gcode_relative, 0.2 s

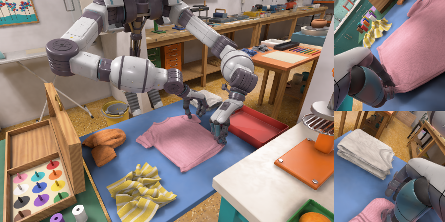R 631 -38 33, -1 5 -100, 12 99 5, 30, tips 21 33 153, 30 84 155, 5 83 154. L 855 -76 36, 21 -1 -98, -3 100 -1, 0, tips 22 -55 151, 30 -71 156, 6 -63 153. Base. Camera 1302 -621 585, -73 46 -51, 55 83 -5

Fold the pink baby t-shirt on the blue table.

T1 G91 G1 X0.0 Y0.0 Z-2.8 A0.0 B0.0 C0.0 S30.3
